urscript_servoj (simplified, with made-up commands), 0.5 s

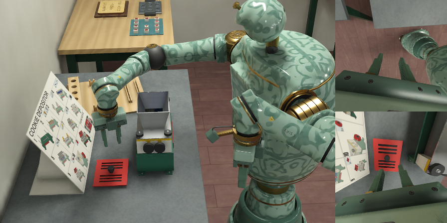R joints 90 23 -82 71 -134 113 98, 577 -141 150, -1 1 -100, -100 -5 1, 37. L joints 169 78 -134 130 164 -129 65, 312 348 327, -1 1 -100, -52 -85 0, 42. Torso joints 326. Base. Camera 733 1142 1125, -23 -80 -56, -96 29 -2
right: servoj([1.5717, 0.3952, -1.4349, 1.2366, -2.3457, 1.9763, 1.7061])
right: rq_move(169)
left: servoj([2.9498, 1.3588, -2.3347, 2.2692, 2.8537, -2.2564, 1.1329])
left: rq_move(157)
set_torso([0.326])
set_base([0.000, 0.000, 0.0000])

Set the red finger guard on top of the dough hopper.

right: servoj([1.4505, 0.3228, -1.4625, 1.0571, -2.3353, 1.7824, 1.4935])
set_base([0.000, 0.000, -0.0001])
